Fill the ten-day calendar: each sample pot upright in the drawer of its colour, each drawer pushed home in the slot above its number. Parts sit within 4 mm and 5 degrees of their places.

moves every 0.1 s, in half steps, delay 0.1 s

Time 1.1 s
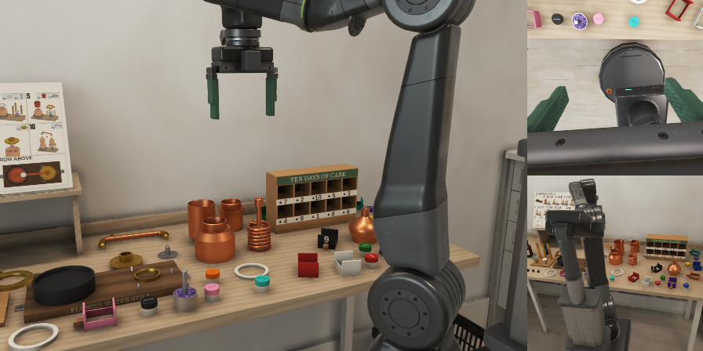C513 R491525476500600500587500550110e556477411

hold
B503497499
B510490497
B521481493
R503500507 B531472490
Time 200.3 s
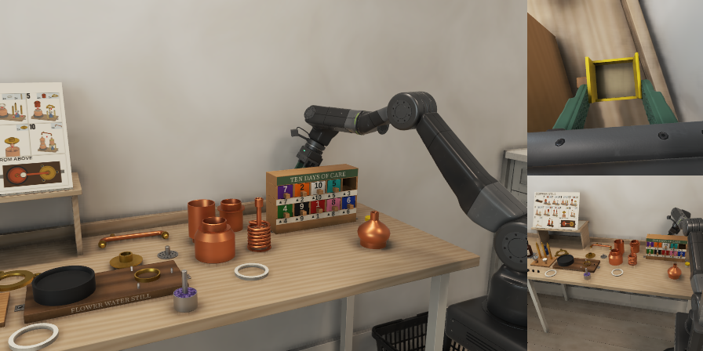C513 R526597637451587490481500598057e601530564

R501388498
R501390498
R501398498
R503416499
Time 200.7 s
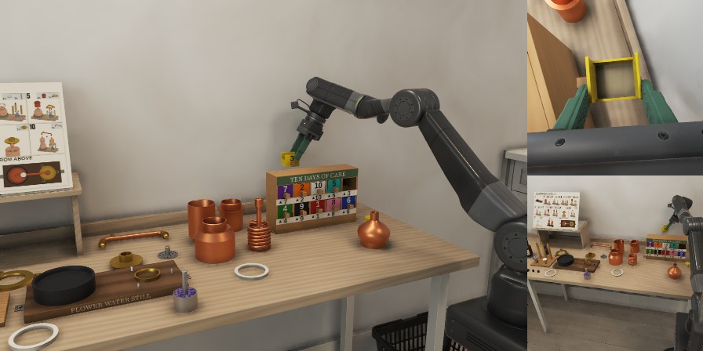C513 R526573637451587490481500598057e602527562

R503440499
R503468499
R501488498
hold
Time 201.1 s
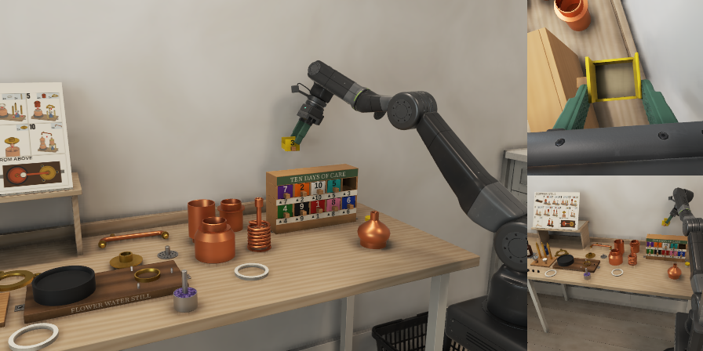C513 R526563637451587490481500598057e601529563

hold
R501500498
R501508498e499510502
R503522499e499526502
R503538499e500538500
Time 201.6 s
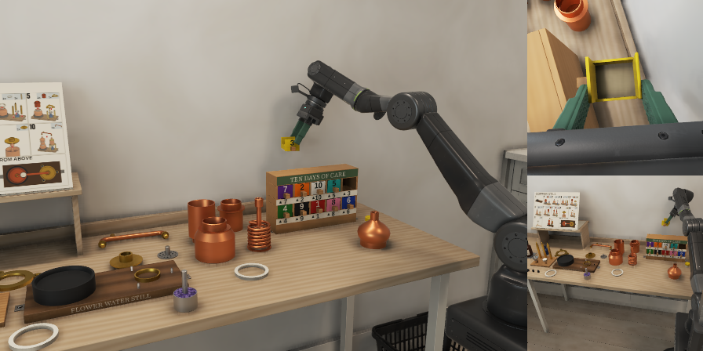C513 R526564637451587490481500598057e601530564

R503548499e501540498
R502546497e501538498
R502540497e500540500
R501536498e499542502
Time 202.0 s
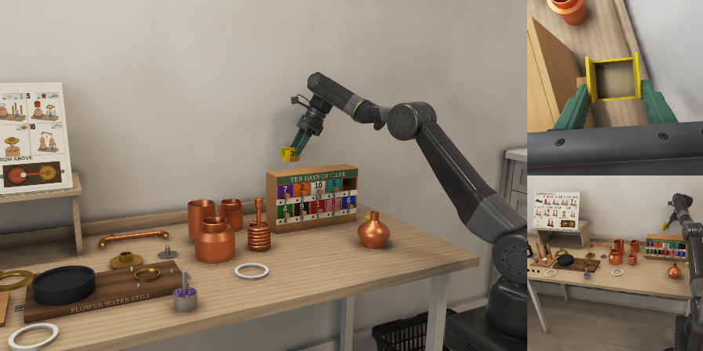C513 R526573637451587490481500598057e601537563

R503534499e499542502
R503536499e499542502
R503536499e499542502
R501528498e498544503
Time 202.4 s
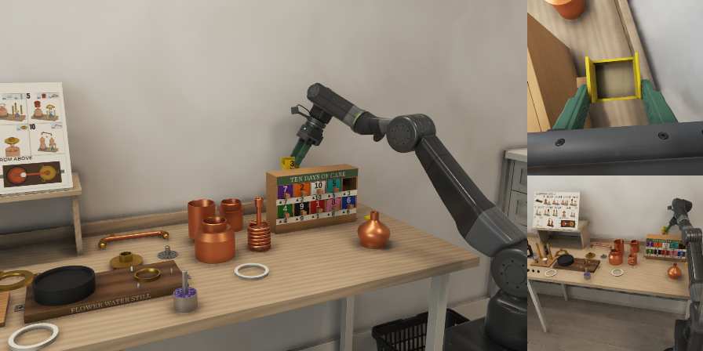C513 R526582637451587490481500598057e601546563

R501512498e498536503
hold
hold
hold
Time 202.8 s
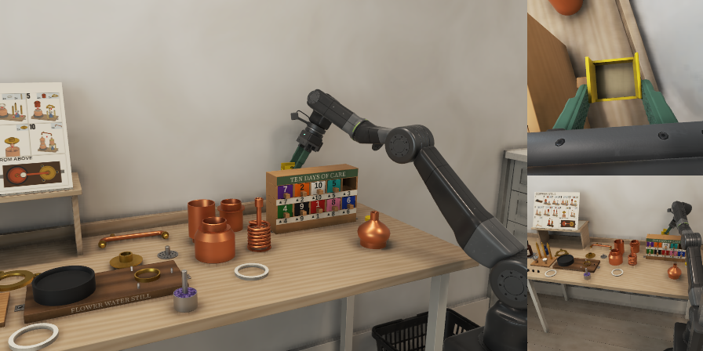C513 R526585637451587490481500598057e601552564

hold
R518470488
R533436476500498500500
R546410463502496501500
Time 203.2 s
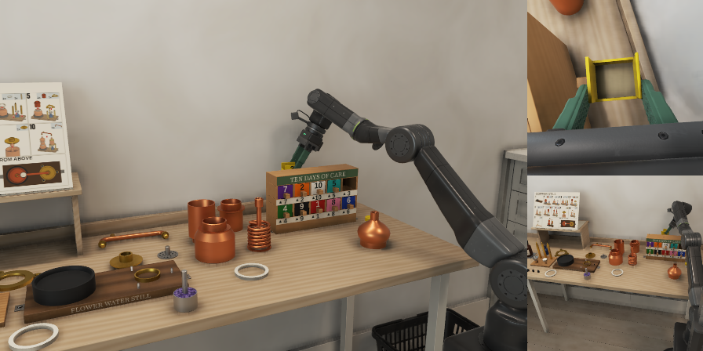C513 R527584637451587490481500598057e602551563

R549408458500494500500
R553404449500494500500
R554408440500494500500
R555418424500494500500
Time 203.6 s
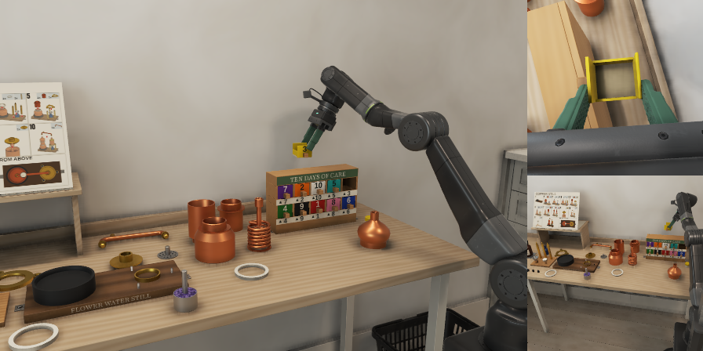C513 R536564628451587489477500597057e609541556

R550436413500492500500
R542472403498492499500
R531508398498492499500
R519548405500492500500
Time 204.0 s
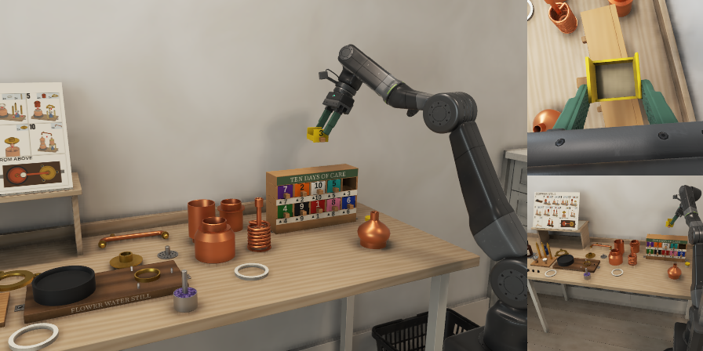C513 R547552610452587486472500596057e620527541

R512576417500492500500
R502598432500492500500
R497606443500492500500
R492612454498494499500
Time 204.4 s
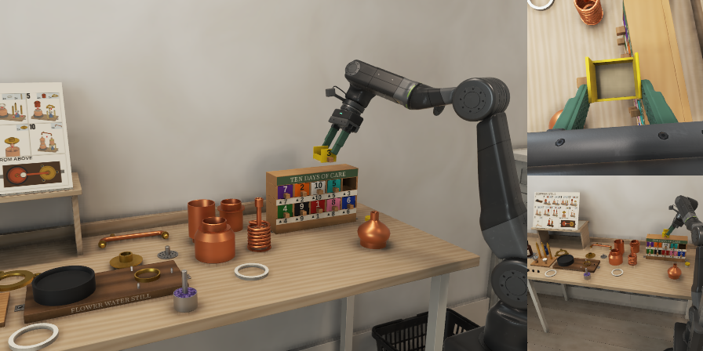C513 R549566592452586484467499594057e630519525

R489612459499494497500
R486614462501494498500
R488614463500494500500
R489612466500494500500
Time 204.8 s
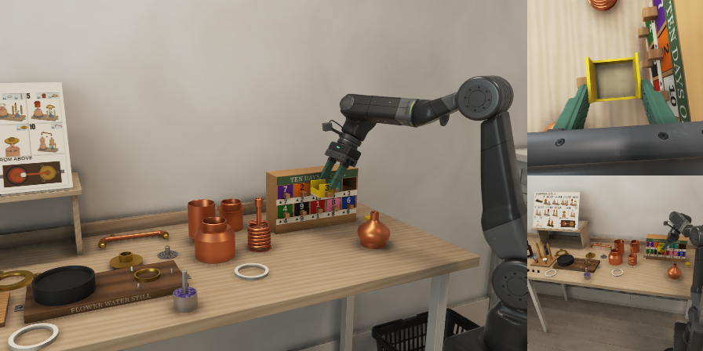C513 R546591583454587481462500593057e630519522

R491606470
R494586480500498500500
R499564490500498500500
R502534497
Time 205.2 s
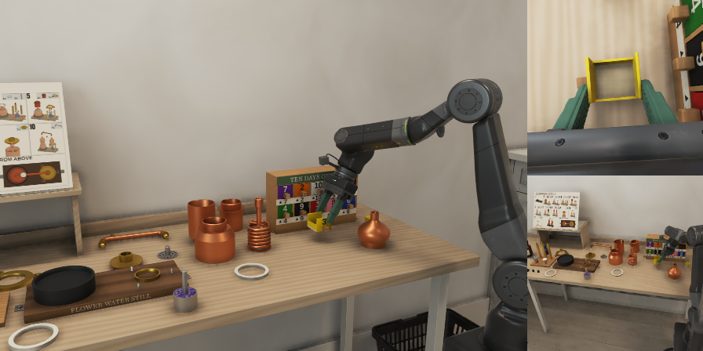C513 R544613577455587480460500591057e625520525

hold
hold
hold
R501508498
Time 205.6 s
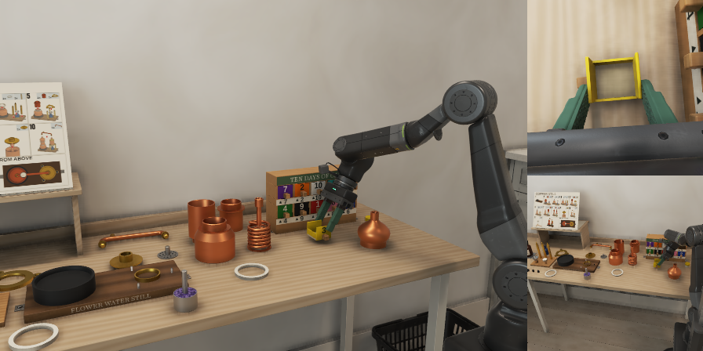C513 R544618577455587480459500591057e623521526

R501516498500500500515
R500514500
hold
hold
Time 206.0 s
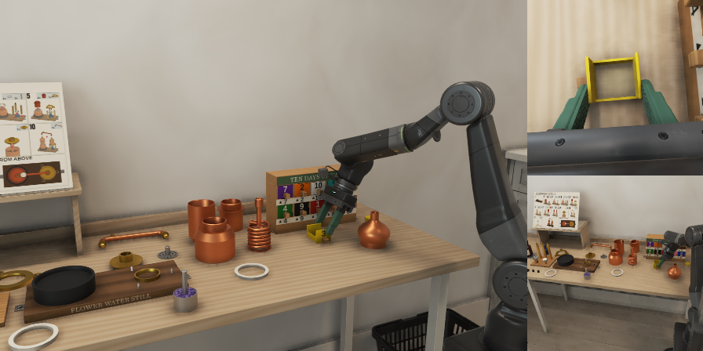C513 R544620577455587479459500591057e622522527

hold
hold
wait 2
R501466498499504502496
R508440503499510502489
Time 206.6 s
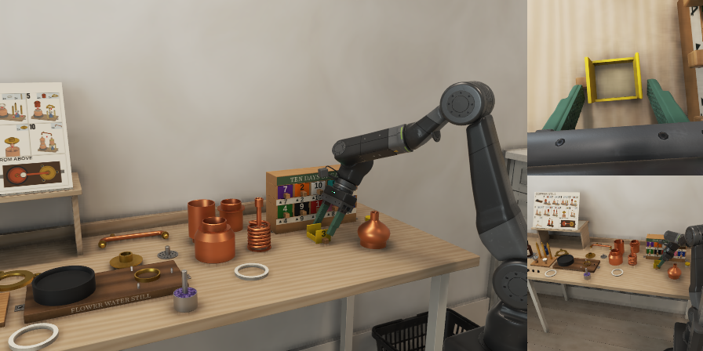C513 R544618577454587480460500592072e623521526

R542448523502522501500
R576476545500532500486
R594492557500540500500
R598498559500544500500
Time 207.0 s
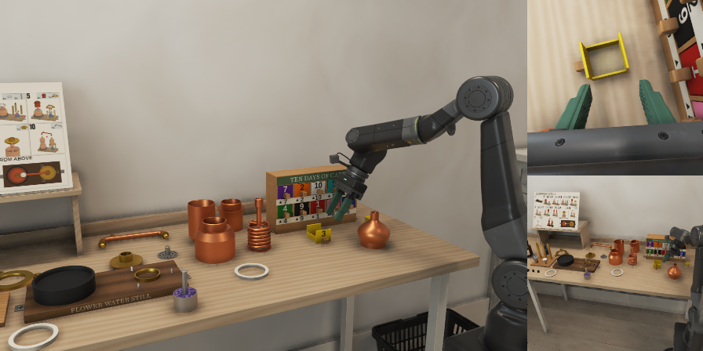C513 R554611584451586488477500597054e630519523

R598498559500546500500
R596498558500546500500
R593498556501542498500
R588500553501534498497
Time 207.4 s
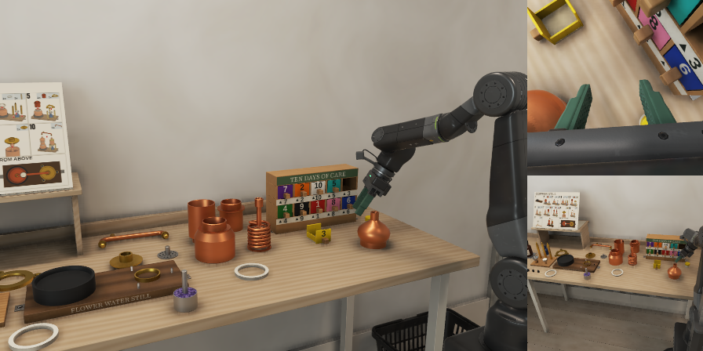C513 R575611596450586504510501600054e639516520

R572500543500524500497
R551500531500516500497
R528500516501508498500
hold
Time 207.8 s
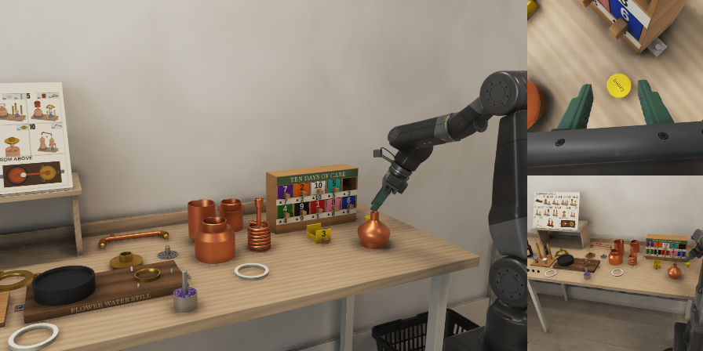C513 R589611605451586513526501597051e643516519

hold
hold
hold
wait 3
R498500499
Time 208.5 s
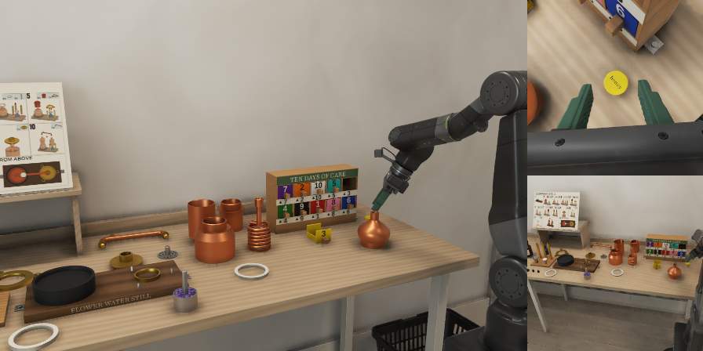C513 R589611605452587513526500597051e643516519

hold
hold
hold
R492522502
R484544506500500500497
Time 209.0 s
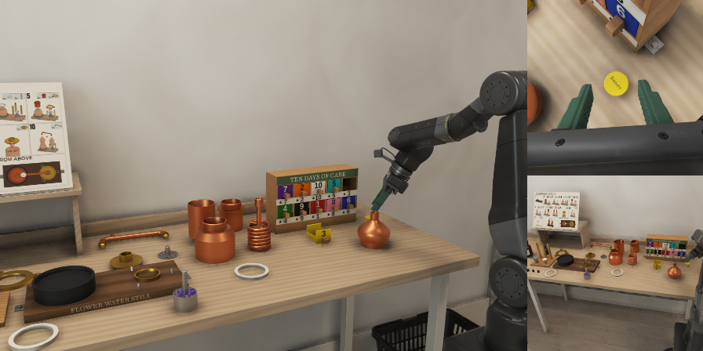C513 R589611605452587513526500597051e643516519

R485550505
R493536500
R498518499
hold
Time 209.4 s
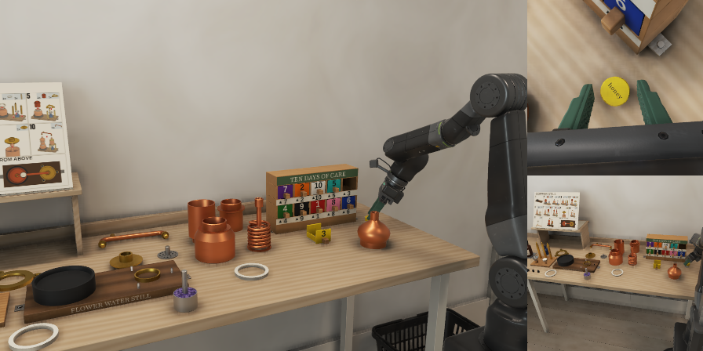C513 R586620606452587513526500597048e640517525

hold
R501498498500500500480
hold
hold
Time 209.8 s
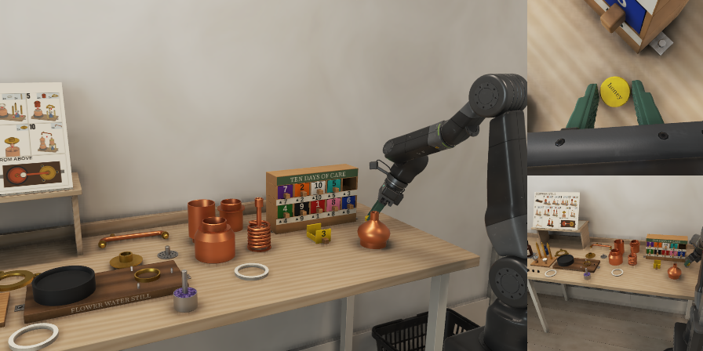C513 R586621606452587513526500597033e639517525

hold
R500500500500500500495
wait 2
R491466492500508500500
R477432480500516500500
R453416462502530501500
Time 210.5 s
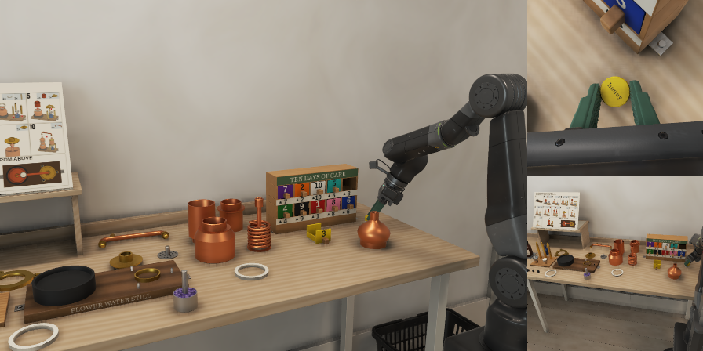C513 R585619606452587514528500596033e640517524

R434424447500542500500
R424446441500550500500
R421468439500552500500
R419488437501552503500
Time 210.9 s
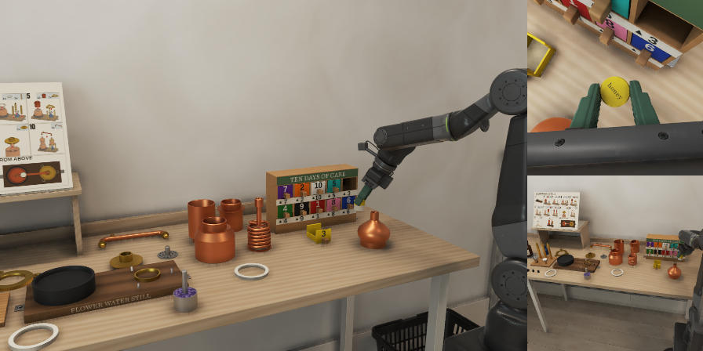C513 R573604596459587527554500584033e644514510

R419500437501552503500
R417512436499550502500
R414522434499548502500
R426526445499538502500
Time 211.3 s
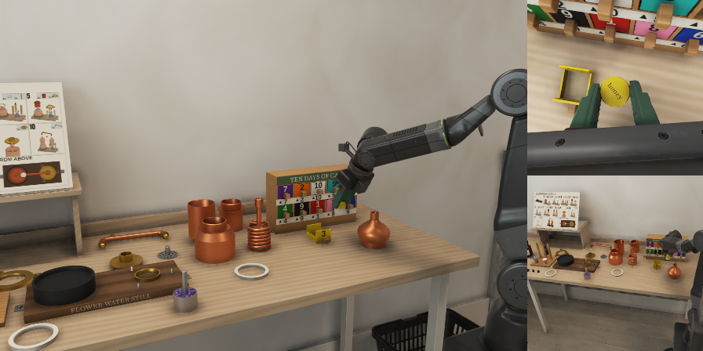C513 R555603582471587541581499559033e638515507

R445524457499526502500
R470514476499514502500
hold
hold
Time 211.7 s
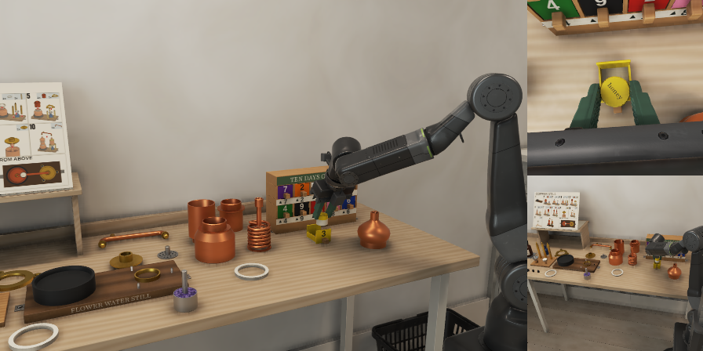C513 R542608572480587546591500541033e627517508

hold
hold
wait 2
R503500502
hold
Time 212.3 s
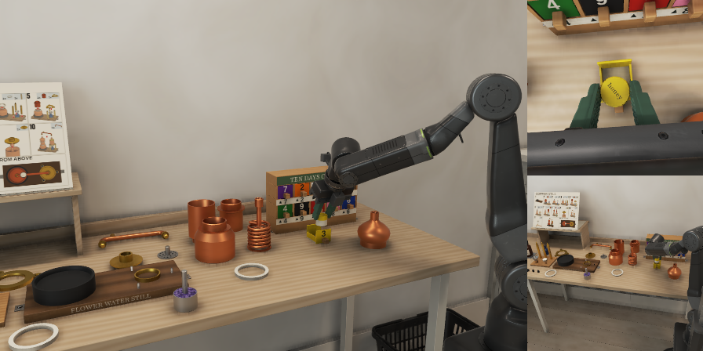C513 R542608573480587546591500541033e627517508

hold
R503498499
hold
R499504504
R493518514500498500500
R490534522502496501500
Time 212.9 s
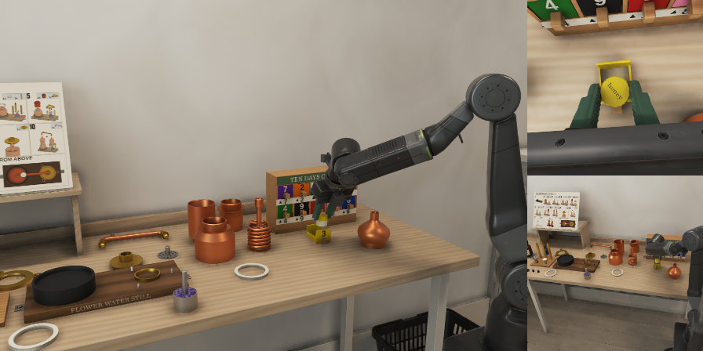C513 R542609573480587545591500541033e627517508

R493544517
R497542508
R501532503
R502520501500500500510
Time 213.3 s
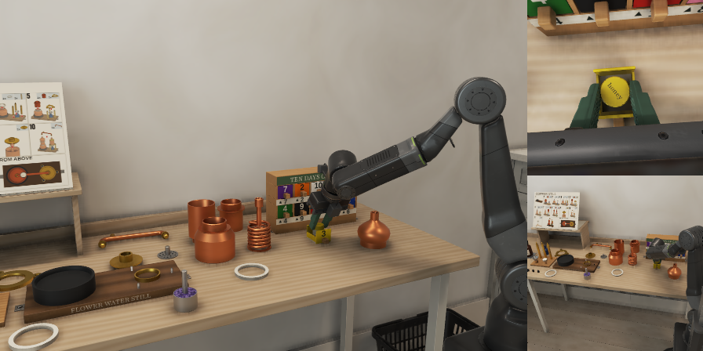C513 R541618577479586546591500542033e621519511

R503510499
hold
hold
hold
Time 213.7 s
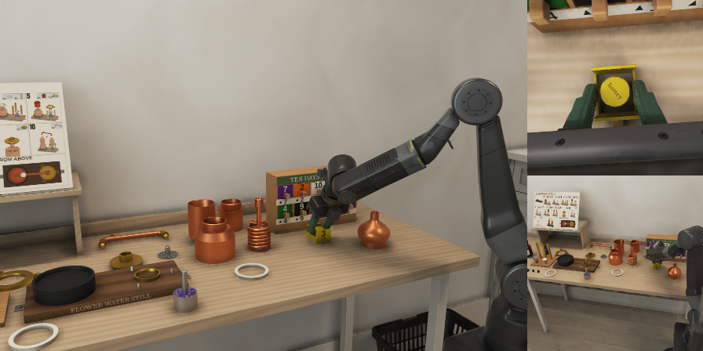C513 R541620577479586546591500542043e620520512

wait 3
R507472490
R513450477500500500493
R521458457
R526490445500502500488
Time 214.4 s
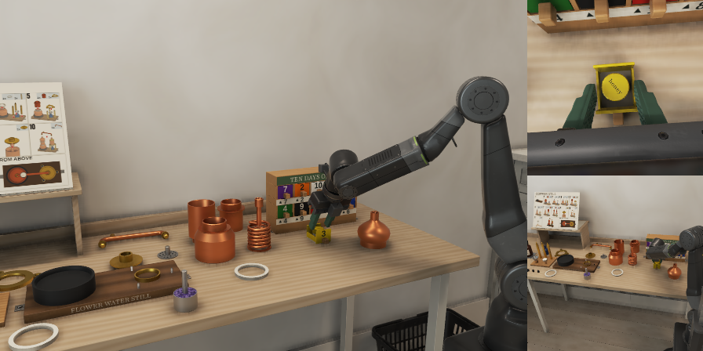C513 R542615574479586546591500542043e624518510

R520526458
R510552481500500500486
R504558498
R501544503
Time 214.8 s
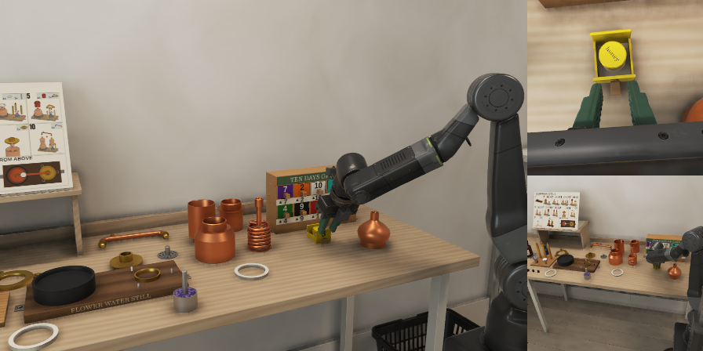C513 R546619566479586546591500542029e626517507

R501524503497500501500
hold
hold
R502498501500500500472
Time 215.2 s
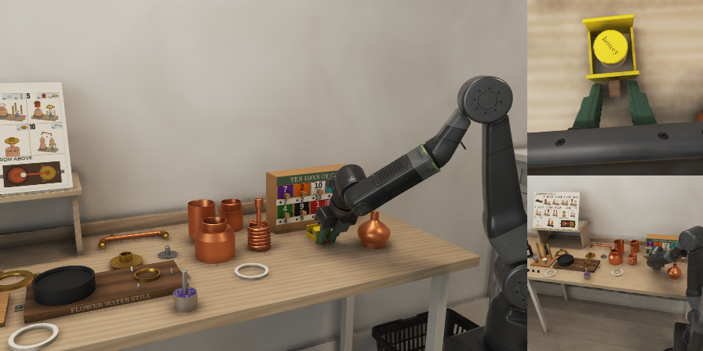C513 R545625567479587545591500542029e623518508

hold
hold
hold
hold
hold
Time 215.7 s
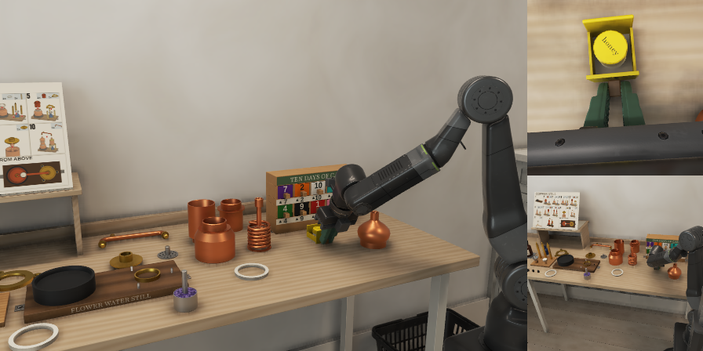C513 R546625567479587545591500542013e623518508

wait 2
R505466503
R511432505
R519408510
R527404518
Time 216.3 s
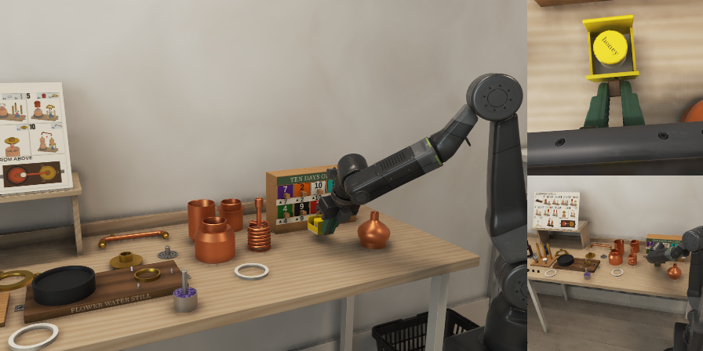C513 R547616567479587545591500542013e627517507

R535404523
R543410526
R555424536
R567442544
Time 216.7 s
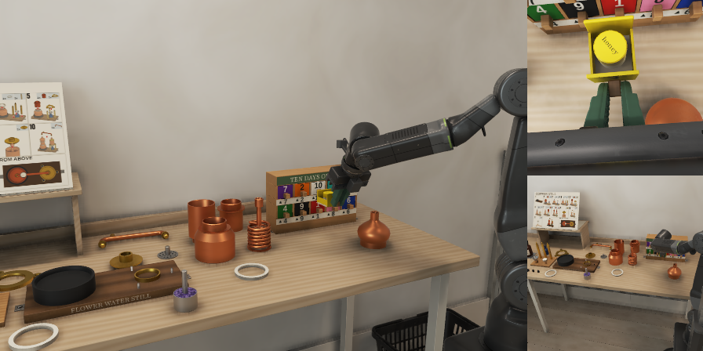C513 R555596573479587545591501542013e641514504

R578466553
R584488555501502498500
R583508556
R575522554
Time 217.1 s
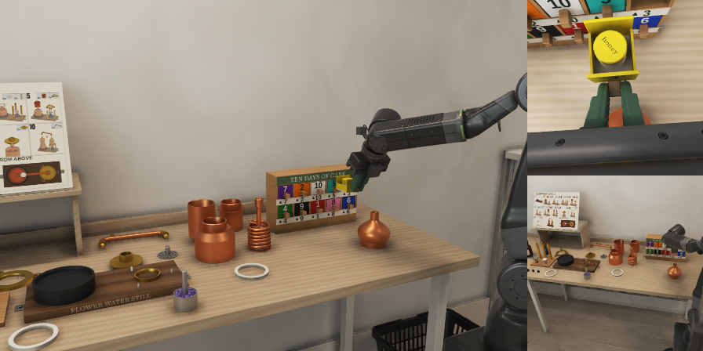C513 R571590584479587545591500541013e650513502

R546530547
R515530539
R501520524
hold
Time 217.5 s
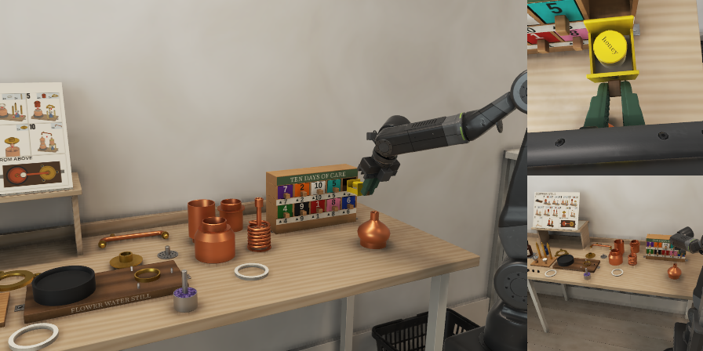C513 R579596593480587545591500541013e650513503

hold
hold
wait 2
R498500499
hold
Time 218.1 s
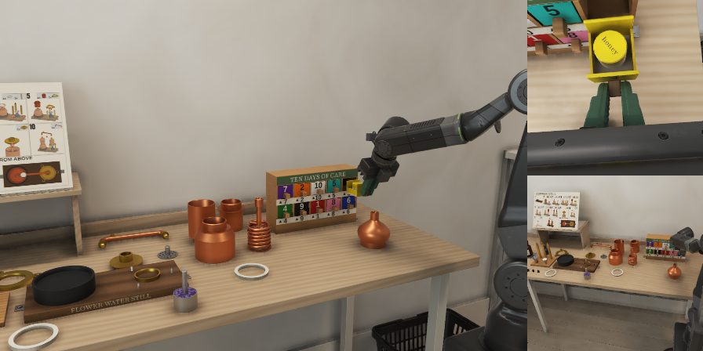C513 R579596594480587545591500541013e649513504

hold
R501498498
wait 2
R491470485
R480438468
R471422453
